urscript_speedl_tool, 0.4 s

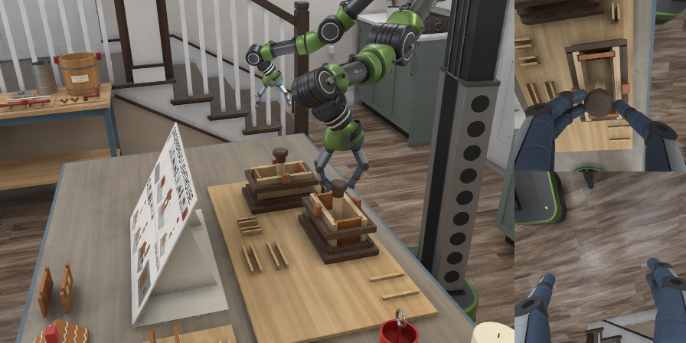R 45 714 2139, 0 100 0, -100 0 -3, 126, tips 0 -75 146, 12 74 147, -12 74 147. L 171 536 1022, -4 100 0, 100 4 3, 38, tips 0 28 146, 12 -27 147, -12 -28 147. Base. Camera 699, -2 44 90, 100 4 0

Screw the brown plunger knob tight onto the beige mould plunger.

speedl(in_tool([0.000, 0.000, 0.000, 0.00, 0.00, 0.00]), a=5) # right
rq_move(0) # right
set_thumb([0.000, 0.000, 0.000]) # right
set_index([0.000, 0.000, 0.000]) # right
set_middle([0.000, 0.000, 0.000]) # right
speedl(in_tool([-0.002, -0.004, 0.000, 0.00, 0.09, 1.99]), a=5) # left
rq_move(190) # left
set_thumb([0.000, -0.001, -0.001]) # left
set_index([0.000, 0.001, 0.000]) # left
set_middle([0.000, 0.003, -0.002]) # left
set_base([0.000, 0.000, 0.000])
